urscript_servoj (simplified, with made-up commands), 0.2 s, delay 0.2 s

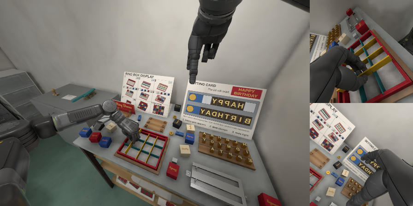R joints 130 15 -75 87 -91 104 -109, 437 -2 439, 0 0 -100, 100 0 0, 96, tips 15 -12 123, 24 105 124, 6 106 125, -10 40 66, -21 39 59. L joints 80 63 -86 96 127 -67 -79, 419 237 45, -2 -14 -99, 16 98 -14, 0, tips 15 -39 124, 23 -53 125, 6 -52 125, -10 -43 56, -22 -41 51. Torso joints 256. Base. Head 15 31. Camera 116 25 543, 79 22 -58, 26 -97 -2
right: servoj([2.2765, 0.2692, -1.3172, 1.5198, -1.5933, 1.8178, -1.8938])
right: rq_move(0)
right: set_thumb([0.015, -0.012, 0.123])
right: set_index([0.024, 0.105, 0.124])
right: set_middle([0.006, 0.106, 0.125])
right: set_ring([-0.010, 0.040, 0.066])
right: set_little([-0.021, 0.039, 0.059])
left: servoj([1.3877, 1.1014, -1.5055, 1.6676, 2.2145, -1.1738, -1.3843])
left: rq_move(255)
left: set_thumb([0.015, -0.039, 0.124])
left: set_index([0.023, -0.053, 0.125])
left: set_middle([0.006, -0.052, 0.125])
left: set_ring([-0.010, -0.043, 0.056])
left: set_little([-0.022, -0.041, 0.051])
set_torso([0.256])
set_base([0.000, 0.000, 0.0000])
set_head([0.2589, 0.5440])

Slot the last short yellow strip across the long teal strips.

right: set_index([0.023, 0.106, 0.124])
right: set_ring([-0.010, 0.040, 0.067])
right: set_little([-0.021, 0.039, 0.060])
left: servoj([1.3819, 1.0991, -1.5070, 1.6760, 2.2078, -1.1635, -1.3788])
left: set_thumb([0.016, -0.048, 0.121])
left: set_index([0.022, -0.048, 0.123])
left: set_middle([0.006, -0.049, 0.123])
left: set_ring([-0.010, -0.042, 0.056])
left: set_little([-0.021, -0.041, 0.052])
